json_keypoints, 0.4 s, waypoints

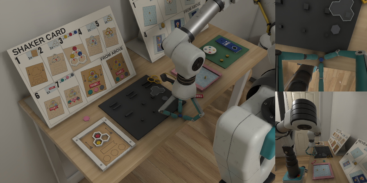R 334 -92 -21, 0 0 -100, -28 -96 0, 23, tips 0 -18 167, 15 9 167, -16 9 167. Camera -87 468 808, 54 -46 -71, -65 -76 0
{"arm": {"points": [334.5, -92.5, 99.5, 340.5, -71.7, -20.5, 328.5, -113.3, -20.6], "thumb": [0.0, -18.2, 167.0], "index": [15.4, 8.8, 167.1], "middle": [-15.8, 8.9, 167.3]}}

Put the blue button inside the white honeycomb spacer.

{"arm": {"points": [332.9, -93.4, 99.7, 338.7, -77.3, -20.1, 330.1, -107.8, -20.4], "thumb": [0.0, -12.0, 167.0], "index": [9.5, 5.8, 167.1], "middle": [-9.8, 5.9, 167.3]}}
